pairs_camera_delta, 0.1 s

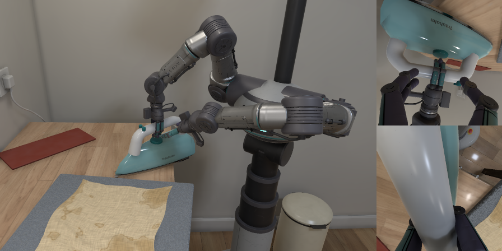R -101 32 973, -4 91 42, 58 36 -73, 0, tips 0 6 90, 8 -9 92, -8 -7 92. L -46 16 907, -60 21 77, -66 42 -63, 54, tips 0 33 96, 8 -32 97, -8 -32 97. Camera 1386, 5 -90 -42

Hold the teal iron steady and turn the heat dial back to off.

R: position x=+1 y=-1 z=-2 rotation rx=+0.0 ry=+0.0 rz=+0.1 thumb thumb_x=+0 thumb_y=+21 thumb_z=-18 index index_x=+0 index_y=-16 index_z=-13 middle middle_x=+0 middle_y=-22 middle_z=-20 | L: position x=+0 y=+0 z=+0 grip=+1 thumb thumb_x=+0 thumb_y=+1 thumb_z=+0 index index_x=+0 index_y=-1 index_z=+0 middle middle_x=+0 middle_y=-1 middle_z=+0
